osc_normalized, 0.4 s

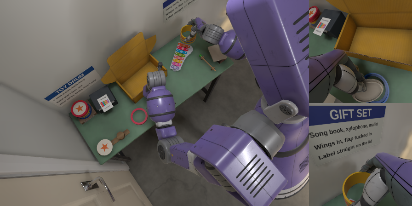R 558 -240 166, 48 27 -83, 53 -85 2, 77, tips 15 -1 124, 21 90 126, 4 92 125, -13 88 122. L 452 89 84, -29 -34 -90, -64 -63 44, 0, tips 14 -38 125, 21 -50 125, 4 -51 125, -13 -51 122. Base. Camera 141 299 1065, 28 -15 -95, -69 -72 -8

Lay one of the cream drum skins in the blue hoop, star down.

[0.025, -0.031, 0.013, 0.000, 0.000, 0.000, -0.29, 0.000, 0.000, 0.000, 0.000, 0.000, 0.000, 0.000, 0.000, 0.000, 0.000, 0.000, 0.000, -0.010, -0.076, -0.032, 0.012, 0.071, 0.003, 1.00, 0.000, 0.000, 0.000, 0.000, 0.000, 0.000, 0.000, 0.000, 0.000, 0.000, 0.000, 0.000, 0.000, 0.000, 0.000]
